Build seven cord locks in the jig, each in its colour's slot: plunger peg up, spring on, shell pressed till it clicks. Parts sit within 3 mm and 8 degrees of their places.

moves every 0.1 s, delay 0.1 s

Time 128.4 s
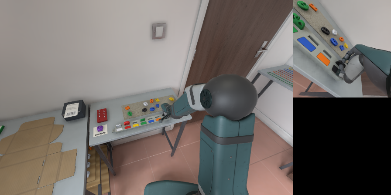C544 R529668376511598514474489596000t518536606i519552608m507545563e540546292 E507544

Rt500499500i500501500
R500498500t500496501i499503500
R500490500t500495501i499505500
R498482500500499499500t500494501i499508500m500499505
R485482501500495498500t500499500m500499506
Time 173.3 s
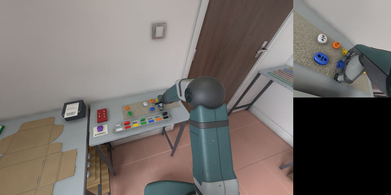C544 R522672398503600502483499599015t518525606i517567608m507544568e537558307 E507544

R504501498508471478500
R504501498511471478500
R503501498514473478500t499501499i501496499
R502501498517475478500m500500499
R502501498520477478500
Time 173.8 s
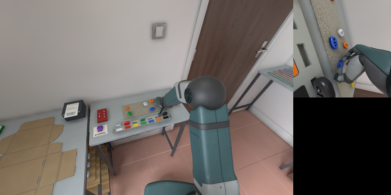C544 R525671398536588531436499577015t517525606i517567608m507544568e536556306 E507544

R501500499518483483500
R501500499510492491500m500500499
hold
R501500500500500500500i500497499
hold
Rt500501500i500498500
R500500501500501501500t501500500i501500500
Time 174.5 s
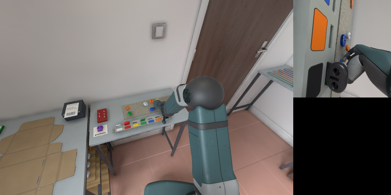C544 R526671399543572555422500562015t517525606i517566608m507544567e535557306 E507544

Rt500498500i500502500
R500501500500500500500t500495501i500505500
R500496500t499494500i499507499m500500502
R500488500t499497500m500500505
R501485500494506506500m500500506
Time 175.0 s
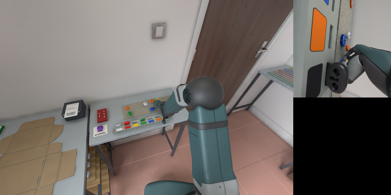C544 R526670399543572554422500563021t517521607i517571608m507544567e535557306 E507544

R502490499483517517500
R502495499477527526500m500500503
R503498498478534529500
R503499498483537529500
R502499498488539530500i500499500
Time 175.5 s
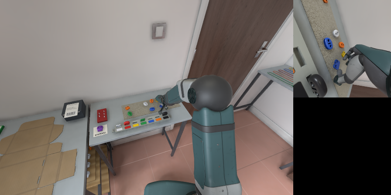C544 R526667397528594518449499586023t516520607i517574607m507544574e537554303 E507544

R502500497494540530500
R503500497498541530500
R503500497503540531500
R502501496507537531500
R502502496512534532500
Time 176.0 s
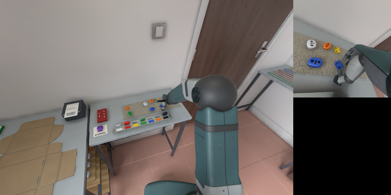C544 R526667395478597505520499598023t516520607i517573607m507544574e540553302 E507544

R503503496517531533500
R503503496516523527500
hold
R500501499502502504500
hold
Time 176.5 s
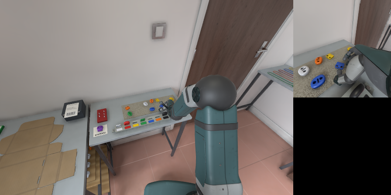C544 R525667394447573542562500579023t516520607i517573607m507544574e541554304 E507544

R500500500500500500500
R501505503501501501500t501502500i500499500
R502514508502502502500t500503499i500497499m500500497
R502516509502502502500t500502500i500499500m499500500
Rt500503500i500498500m500500498
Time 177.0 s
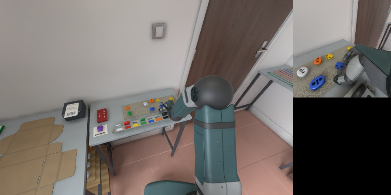C544 R526671396446571544563500577020t516522606i517571607m507544573e540558308 E507544

Rt501500500i500500501m500500502
R500500500t500502500i500498500m500500499
Rt500499500i500501500m500500502
Rt500504500i500495500
hold
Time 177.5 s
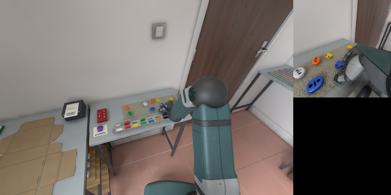C544 R526672397446571545564500577018t517524606i517571607m506544573e540559309 E507544

hold
Rt501503500i501495500
Ri500495500
Rt500497500i501495500
Rt499499499i500499499m500500499
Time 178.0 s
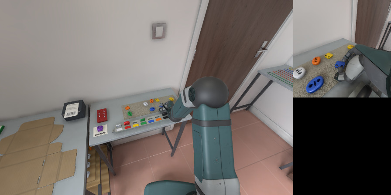C544 R526672397446571545564500577011t518527607i518565608m506544574e540559309 E507544

Rt499501499m500500497
R500500500496496495500t500505499i500499499
R500499501489489485500t500503500m500500497
R500498501485482477500m500500497
R499499501485477475500t500502499m500500497
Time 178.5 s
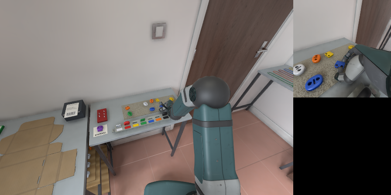C544 R526672397452582532555499583011t517527607i518564608m506544571e541557307 E507544

R499499501488474475500
R499500501492472475500
R499500501495471476500
R499500500497470477500
R499501500499469477500
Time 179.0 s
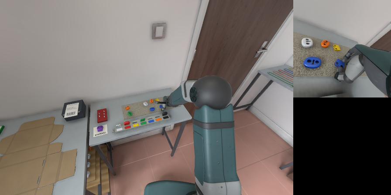C544 R527672396483599504514499599011t518528607i517565608m506544568e540556306 E507544

R499501500502469477500
R499501500505469478500
R499501500507470478500i501496499
R499501500510471478500m500500499
R499500499514472478500
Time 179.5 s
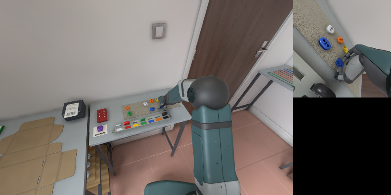C544 R528672397526596514454500589011t518528607i518565608m506544568e538556306 E507544

R499501499517474478500m500500498
R499501499520476478500
R499501499517483482500
R500500499509492491500
R501500500503498498500
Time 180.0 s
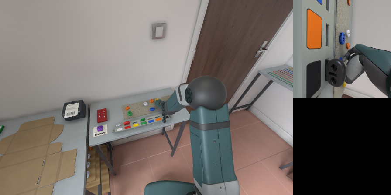C544 R528671398543574551424500564011t517528607i518564608m506544566e536556306 E507544

Ri500497499
Rm500500501
R500501500t500500499i500499500
R500501500500501501500t500499500i501500500m500500499
Rt500498500i500502500m500500499
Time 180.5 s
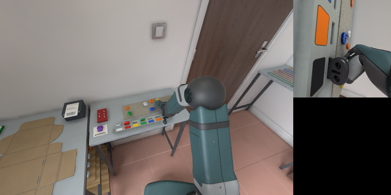C544 R528671398544572554422500563011t517528606i518564608m506544567e536557306 E507544

Rt500496501i500505500
R500496500t499492500i498510500m500500502
R500487500500499499500t499492500m500500505
R500485499495504505500t499495500m500500506
R500490498485515515500t500499500i500501500m500500505
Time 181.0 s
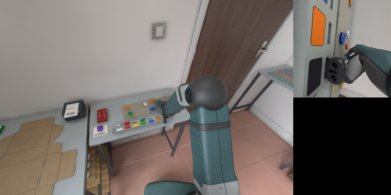C544 R528668398544573553423500564024t516520606i516574608m507543569e537554303 E507544

R501495499479524523500m500500504
R500497498480529525500
R500498497484532526500
R500499497488534526500
R500500497492535526500
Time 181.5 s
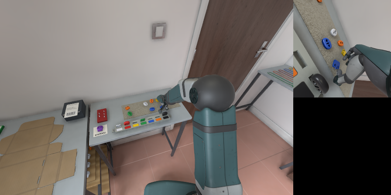C544 R528667395524596513456499590024t516519607i517574608m506543574e538553302 E507544

R501500497496535526500
R501500497499535526500
R500501496502534527500
R500501496506533527500
R500501495510531528500
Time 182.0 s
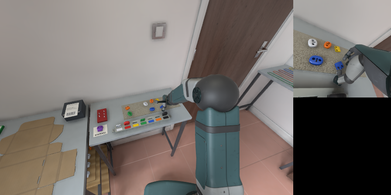C544 R526667393479598505519499598024t516519606i517574608m506543574e540552301 E507544

R500502495514528529500
R500503495517525530500
R500503496515518524500
R500502498508508512500
hold
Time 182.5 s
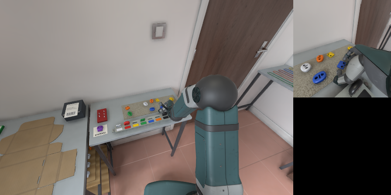C544 R524667392445570545563500578024t516519606i517574608m506543574e540554304 E507544

R500500500
R500499500500500500500
hold
R502503504
R504507511500501500500
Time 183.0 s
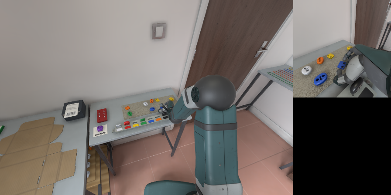C544 R525667393445569546564500577024t516519606i517574608m506543574e540555305 E507544

R505510513
R503511508
R501509502
hold
hold
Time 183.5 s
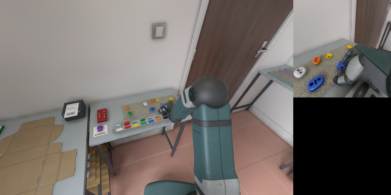C544 R526672396445569546564500577024t516519606i517574608m506543574e540559309 E507544

hold
Rt500504500i500495500
hold
Ri500495500
Rt501503500i501495500
Rt501503500i501495500
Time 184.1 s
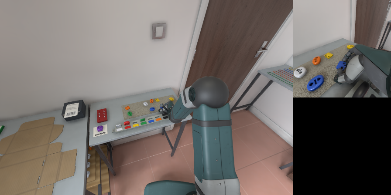C544 R526672396445569546564500577018t517523607i517569608m506543574e540559309 E507544

Ri501495500
Rt499499499i500499499
Rt499501499i500498498m500500498
R501496500m500500497
R501489500t500503499i500497499m500500497
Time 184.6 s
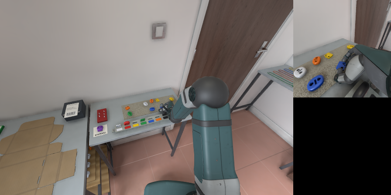C544 R526671396445570546564500577015t517524606i517566607m507543573e540558308 E507544

R498486500495495493500m500500497
R495490499486484480500t500502499m500500497
R494494499482474470500
R494496499483468468500
R494498499487464468500
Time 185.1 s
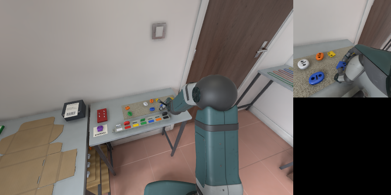C544 R525668395462591519542499591015t517525607i517566608m507543569e540553302 E507544

R494498499492461469500
R494499498497460470500
R494500498502459471500
R494500498506459472500
R493500498510460472500
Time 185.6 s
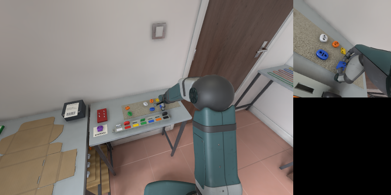C544 R524667393507600501478501598015t517525607i517566608m507543569e538553302 E507544

R493501497515461472500
R493502497520463472500
R493504496521470476500m500500499
R495508497518480482500
R498509498512489489500
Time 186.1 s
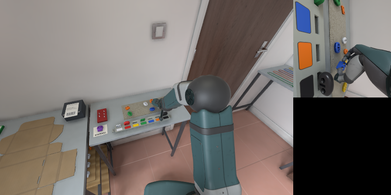C544 R521668394541577549421504561015t517525607i517566608m507543568e534553302 E507544

R499505499506495495500
hold
hold
hold
Rt500501500i500498500
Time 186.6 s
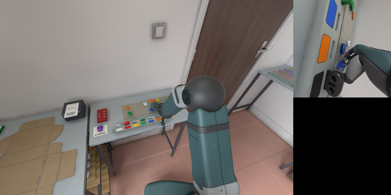C544 R521669394543569558417505555015t517525607i517566608m507543568e533554303 E507544

Rt501500500i500499500
Rt500498500i500502500
Rt499495501i499505499
Rt499493500i499508499m500500502
Rt499496500m500500504
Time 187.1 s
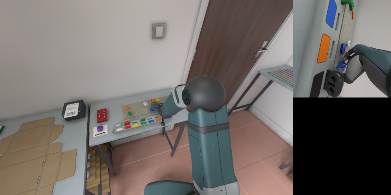C544 R521669394543570558417505555017t517523607i517568608m507543568e533554303 E507544

Rm500500505
hold
R501499501494506506500m500500503
R502496503483517516500
R502494503477527524500
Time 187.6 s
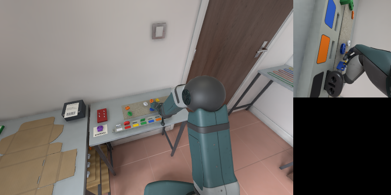C544 R521669394541576550420503560025t516519607i516574607m507543574e534554302 E507544

R502495503478533527500
R502497502483536528500
R503499502487538528500
R502499501492539528500
R502499501496539528500
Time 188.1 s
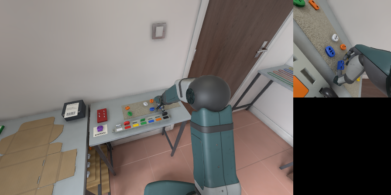C544 R521668393511599503471500596025t516519607i516574607m507543574e537554303 E507544

R503499501498531522500
R502500500499515511500
R500500500500504503500
R500500500
hold
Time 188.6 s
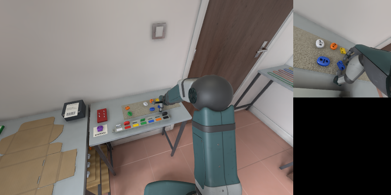C544 R521668393486599501506500600025t516519607i516574607m507543574e538554303 E507544

R501500500501506505500t501512499i501488500
R501501499503518514500
R502501499505525521500
R502502499508527524500t501504500i500498500
R502504498511525525500t500495500i500499499m500500499
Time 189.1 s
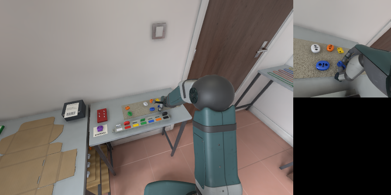C544 R520668393470595509528499596009t517530606i518564608m507543574e538553302 E507544

R502505498513523526500t500496500i500499500m499500500
R502504498512517520500t500501500
R501502499506508510500t500503500m500500501
Rt500504500
Rt500500499i500498499m500501500
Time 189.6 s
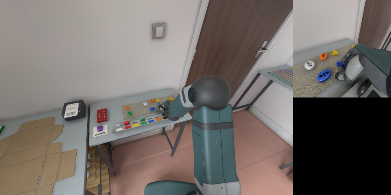C544 R520669394446574539558500581008t517530606i518563608m506543574e538556305 E507544

Rt500502500i500499500
Rt500501499i500498499m500500499
Rt500504501i500496501m500500501
Rt500504500m500500501
Ri500496501
Rt500503500i501495500
Ri501494500
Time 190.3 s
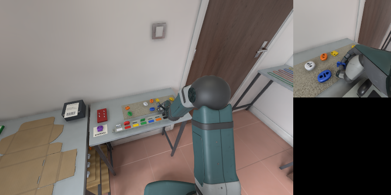C544 R520669394446574539558500581001t517535606i518558608m506543574e538556305 E507544

Rt500498500i501494499
Rt500499500i500499499
Rt500501498i500499498m500500497
Rt501503498
R500500500496495493500t501504498i500498499m500500497
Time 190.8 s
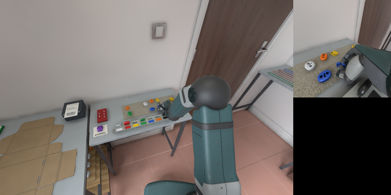C544 R520669394446575539558500581000t517535606i519554608m506544574e539556305 E507544

R500500501489486482500m500500497
R500499501486477474500t500502500m500500497
R499499501487472472500m500500497
R499499501491469472500m500500497
R499499501496467473500m500500497
